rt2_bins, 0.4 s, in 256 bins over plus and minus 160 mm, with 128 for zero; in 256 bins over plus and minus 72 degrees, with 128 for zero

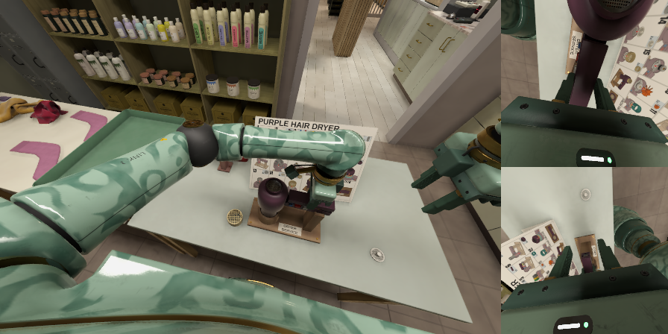R 357 -303 335, -1 1 -100, -100 2 1, 48. L 384 -113 194, 0 -1 -100, 100 -3 0, 37. Base. Head 12 52. Camera 122 15 642, 60 13 -79, 21 -98 0

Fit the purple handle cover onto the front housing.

0 128 128 128 128 128 128 143 128 127 123 128 128 128 193 128 128 128 128 128
